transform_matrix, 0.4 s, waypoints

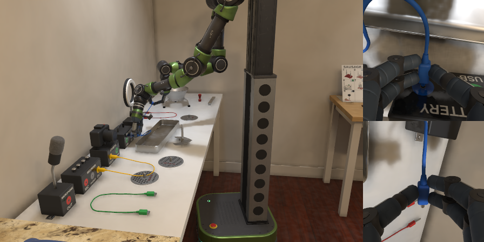R 493 -156 168, 61 -16 -78, 79 11 60, 8, tips 0 -13 145, 12 13 146, -12 11 147. L 577 77 50, 12 -10 -99, 25 97 -7, 8, tips 0 14 145, 12 -11 145, -12 -11 146. Base. Camera 338 1678 653, -1 -95 -32, -100 2 -3
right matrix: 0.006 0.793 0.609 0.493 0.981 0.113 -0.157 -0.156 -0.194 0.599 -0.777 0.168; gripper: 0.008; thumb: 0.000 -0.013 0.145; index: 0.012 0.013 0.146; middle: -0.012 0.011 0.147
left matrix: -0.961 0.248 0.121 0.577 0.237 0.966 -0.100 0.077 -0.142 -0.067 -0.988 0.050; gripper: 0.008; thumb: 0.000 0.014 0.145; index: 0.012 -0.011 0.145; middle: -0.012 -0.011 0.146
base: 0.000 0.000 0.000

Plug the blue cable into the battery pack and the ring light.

right gripper: 0.000; thumb: 0.000 0.000 0.140; index: 0.012 0.001 0.141; middle: -0.012 -0.002 0.141
left matrix: -0.961 0.248 0.122 0.586 0.236 0.967 -0.100 0.075 -0.143 -0.067 -0.987 0.051; gripper: 0.000; thumb: 0.000 -0.009 0.133; index: 0.012 0.009 0.135; middle: -0.012 0.010 0.134
